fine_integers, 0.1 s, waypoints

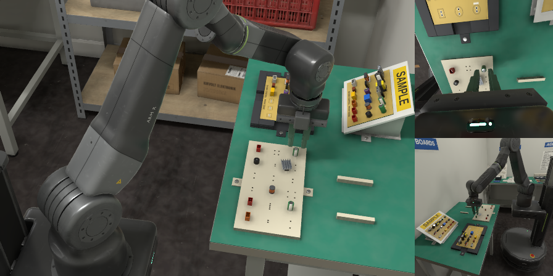R 463 345 46, 0 0 -100, 100 -4 0, 19. Base. Camera 374 -618 960, -9 72 -69, 99 14 1
46275,34548,4639,22625,21786,-6,1926,0,0,0

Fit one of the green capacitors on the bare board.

46298,34490,1550,22639,21772,-45,1926,11,0,-1
